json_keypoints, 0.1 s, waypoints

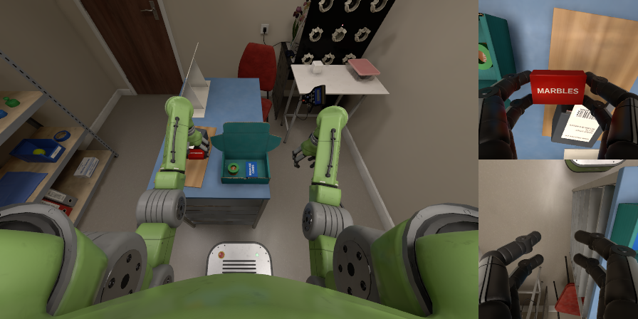R 474 -287 971, 0 0 -100, 0 100 0, 43, tips 18 -30 146, 18 30 146, -18 30 146, -18 -30 146. L 522 197 970, 1 0 -100, 1 100 0, 64, tips 19 40 147, 18 -41 146, -18 -40 146, -18 40 146. Base. Head 0 57. Camera 104 0 1571, 54 0 -84, 0 -100 0
{"right": {"points": [474.1, -286.6, 1090.6, 474.1, -318.5, 970.7, 473.8, -255.1, 970.6], "thumb": [18.5, -29.9, 146.5], "index": [18.4, 29.5, 145.9], "middle": [-18.4, 29.7, 146.2], "ring": [-18.4, -29.9, 146.3]}, "left": {"points": [521.3, 196.6, 1090.5, 522.3, 239.1, 970.6, 521.8, 154.9, 970.3], "thumb": [18.6, 39.6, 146.6], "index": [18.4, -40.7, 146.4], "middle": [-18.4, -40.2, 146.4], "ring": [-18.4, 40.0, 146.4]}, "base": [0.0, 0.0, 0.000], "head": [0.002, 0.998]}

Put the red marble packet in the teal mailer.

{"right": {"points": [473.6, -287.5, 1090.6, 473.8, -318.7, 970.5, 473.7, -256.0, 970.6], "thumb": [18.5, -29.2, 146.3], "index": [18.4, 29.4, 146.0], "middle": [-18.4, 29.4, 146.5], "ring": [-18.4, -30.1, 146.3]}, "left": {"points": [502.4, 148.9, 1089.0, 503.1, 183.8, 968.9, 502.6, 113.5, 969.1], "thumb": [18.5, 22.8, 143.8], "index": [18.4, -15.9, 141.7], "middle": [-18.4, -15.4, 141.6], "ring": [-18.4, 15.3, 141.6]}, "base": [0.1, -0.3, 0.001], "head": [-0.006, 0.998]}
